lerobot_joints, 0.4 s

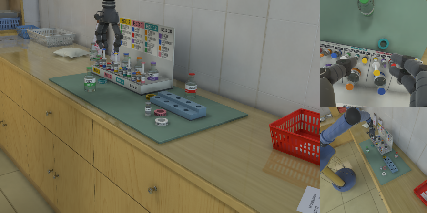R joints -8 122 -8 117 -59 19 67, 542 -643 197, 2 -1 -100, 57 82 0, 71, tips 0 -48 177, 15 46 178, -15 46 178. Torso joints 662. Base. Camera -1157 -1157 544, 93 14 -34, 17 -99 4
{"j1.pos": -8.1, "j2.pos": 121.8, "j3.pos": -8.1, "j4.pos": 117.2, "j5.pos": -59.4, "j6.pos": 19.0, "j7.pos": 67.4, "grip.pos": 47, "thumb_x.pos": 0.0, "thumb_y.pos": -47.7, "thumb_z.pos": 176.7, "index_x.pos": 15.2, "index_y.pos": 45.8, "index_z.pos": 177.8, "middle_x.pos": -15.2, "middle_y.pos": 46.1, "middle_z.pos": 177.7, "t1.pos": 662.0, "forward.pos": 0.0, "left.pos": 0.0, "turn_left.pos": 0.0}

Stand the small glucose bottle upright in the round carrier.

{"j1.pos": 4.3, "j2.pos": 120.6, "j3.pos": -20.6, "j4.pos": 129.2, "j5.pos": -58.7, "j6.pos": 13.5, "j7.pos": 71.1, "grip.pos": 47, "thumb_x.pos": 0.0, "thumb_y.pos": -48.0, "thumb_z.pos": 176.7, "index_x.pos": 15.2, "index_y.pos": 46.2, "index_z.pos": 177.8, "middle_x.pos": -15.2, "middle_y.pos": 46.5, "middle_z.pos": 177.8, "t1.pos": 661.0, "forward.pos": 0.0, "left.pos": 0.1, "turn_left.pos": 0.0}
